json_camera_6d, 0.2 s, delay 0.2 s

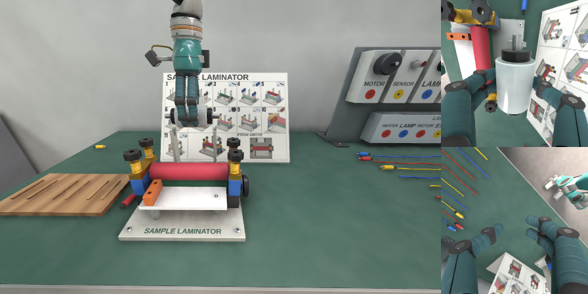R 384 -48 181, -1 90 44, -70 31 -64, 34, tips 0 -26 145, 12 25 147, -12 25 147. L -66 -74 355, -2 89 45, 2 -45 89, 46, tips 0 32 145, 12 -31 146, -12 -31 146. Base. Head 0 26. Camera 266, 0 -90 -44
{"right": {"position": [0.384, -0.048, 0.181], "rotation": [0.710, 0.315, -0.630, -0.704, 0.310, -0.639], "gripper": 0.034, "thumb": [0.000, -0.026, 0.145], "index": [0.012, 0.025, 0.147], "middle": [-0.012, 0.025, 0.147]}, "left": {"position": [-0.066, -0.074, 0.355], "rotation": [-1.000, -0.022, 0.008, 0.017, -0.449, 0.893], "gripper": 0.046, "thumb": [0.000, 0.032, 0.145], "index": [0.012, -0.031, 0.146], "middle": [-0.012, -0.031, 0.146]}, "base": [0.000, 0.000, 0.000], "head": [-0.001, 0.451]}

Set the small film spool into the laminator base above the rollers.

{"right": {"position": [0.384, -0.047, 0.181], "rotation": [0.710, 0.315, -0.630, -0.704, 0.310, -0.639], "gripper": 0.034, "thumb": [0.000, -0.026, 0.145], "index": [0.012, 0.025, 0.147], "middle": [-0.012, 0.025, 0.147]}, "left": {"position": [-0.067, -0.068, 0.358], "rotation": [-1.000, -0.021, 0.006, 0.015, -0.450, 0.893], "gripper": 0.031, "thumb": [0.000, 0.004, 0.135], "index": [0.012, -0.009, 0.140], "middle": [-0.012, -0.009, 0.140]}, "base": [0.000, 0.000, 0.000], "head": [-0.002, 0.451]}
